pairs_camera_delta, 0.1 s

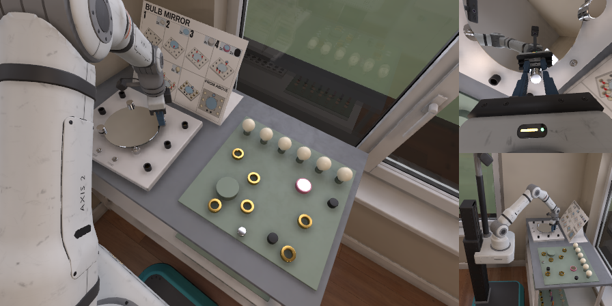R -233 -120 798, -8 55 83, -23 -82 53, 31. Base. Camera 671, 8 -56 -82

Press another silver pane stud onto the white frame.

position x=+0 y=+0 z=-1 rotation rx=-0.1 ry=+0.0 rz=+0.0 grip=+3
